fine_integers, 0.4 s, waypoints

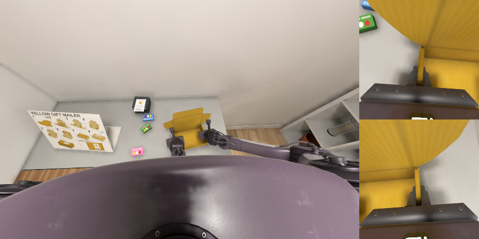R 428 -194 31, 54 8 -84, 16 -99 0, 9. L 394 13 21, 52 9 -85, 17 -99 0, 9. Base. Camera 110 -6 842, 47 -3 -88, -7 -100 0
42775,-19391,3132,-29637,-2342,-8827,866,39422,1332,2062,-29699,-2481,-8432,918,0,0,0

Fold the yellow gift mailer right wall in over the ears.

42699,-19249,1227,-29617,-2348,-8741,2366,39407,1474,1173,-29563,-2507,-8725,698,-5,6,5
